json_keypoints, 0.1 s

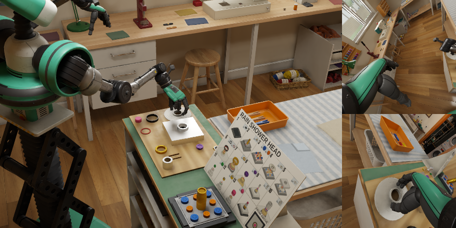R 580 -268 34, -1 0 -100, 10 -100 0, 53, tips 15 13 125, 24 81 126, 6 81 126, -10 40 66, -22 39 59. L 453 88 404, 0 0 -100, -100 0 0, 96, tips 15 12 123, 21 -106 124, 4 -106 125, -13 -107 122, -28 -104 102. Base. Camera -844 -1313 1189, 66 50 -56, 61 -80 0
{"right": {"points": [581.3, -268.1, 154.1, 576.0, -231.6, 34.2, 583.1, -304.0, 33.9], "thumb": [15.1, 13.2, 124.8], "index": [23.7, 81.1, 125.7], "middle": [6.0, 80.9, 125.7], "ring": [-9.6, 39.8, 65.9], "little": [-21.6, 39.3, 59.4]}, "left": {"points": [453.4, 88.1, 524.3, 395.2, 88.4, 404.4, 511.2, 88.3, 404.2], "thumb": [15.1, 12.0, 123.1], "index": [21.1, -105.7, 124.2], "middle": [4.0, -106.2, 125.3], "ring": [-12.5, -106.9, 121.6], "little": [-28.1, -104.4, 102.2]}, "base": [0.0, 0.0, 0.000]}

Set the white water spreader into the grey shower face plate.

{"right": {"points": [581.1, -268.1, 145.7, 576.5, -236.2, 25.9, 582.6, -299.3, 25.6], "thumb": [15.0, 18.4, 124.8], "index": [23.8, 76.1, 125.7], "middle": [6.0, 75.2, 125.6], "ring": [-9.6, 40.4, 65.3], "little": [-21.4, 39.3, 59.5]}, "left": {"points": [453.4, 88.0, 524.4, 395.2, 88.3, 404.5, 511.2, 88.2, 404.3]}}
